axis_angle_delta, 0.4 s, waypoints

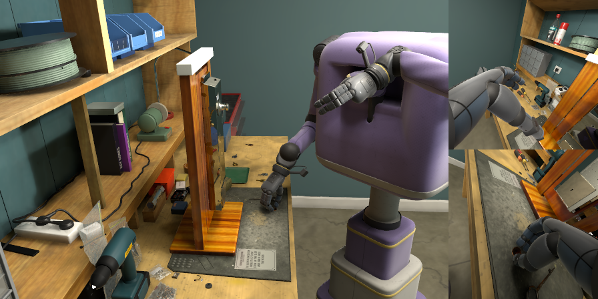R 330 -235 19, -2 0 -100, 100 -4 -2, 15, tips 17 25 105, 26 56 107, 7 56 107. L 422 39 473, 43 -70 -58, -87 -50 -4, 83, tips 17 11 104, 26 -92 107, 7 -92 107. Camera 1137 591 718, -54 -75 -38, -80 60 -5

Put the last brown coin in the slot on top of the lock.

right position: -0.2 0.0 -0.2; rotation: 0.02 1.00 -0.01 0.4; gripper: 0.4; thumb: 0.0 0.5 0.0; index: 0.0 -0.7 0.0; middle: 0.0 -0.7 0.0
left position: 0.0 0.0 0.0; rotation: -0.01 -0.98 -0.21 0.1
